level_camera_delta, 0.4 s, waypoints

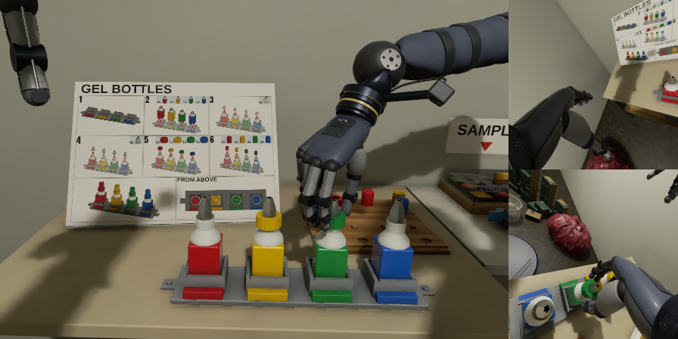R 115 227 506, 1 100 0, -74 0 -68, 44, tips 15 17 125, 24 76 125, 7 77 126, -10 40 66, -21 39 60. L -179 28 284, 0 100 0, 75 0 -66, 96, tips 15 12 123, 21 -106 124, 4 -106 125, -13 -107 122, -28 -104 102. Base. Camera 351, 1 31 95, 100 -2 0

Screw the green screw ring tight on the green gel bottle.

R500500500500407500501t500499500i501500500m500501500r500500500l500500500 L500500499 B500500500
